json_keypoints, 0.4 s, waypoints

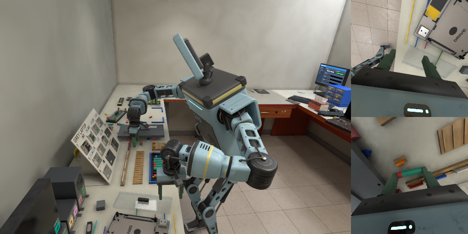R 460 -234 821, 0 1 -100, 46 89 1, 63. L 443 379 906, -1 1 -100, 96 -28 -1, 70. Base. Camera 689 991 1530, -35 -85 -39, -93 37 4
{"right": {"points": [460.9, -236.1, 941.4, 441.5, -271.2, 821.1, 479.3, -197.7, 821.8]}, "left": {"points": [443.7, 378.2, 1026.4, 486.5, 366.3, 906.1, 399.6, 391.5, 906.7]}, "base": [0.0, 0.0, 0.000]}

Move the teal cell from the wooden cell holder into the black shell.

{"right": {"points": [459.1, -230.9, 975.3, 439.4, -264.6, 854.9, 478.1, -193.9, 855.8]}, "left": {"points": [443.6, 378.1, 1026.4, 486.4, 366.2, 906.1, 399.5, 391.5, 906.7]}}
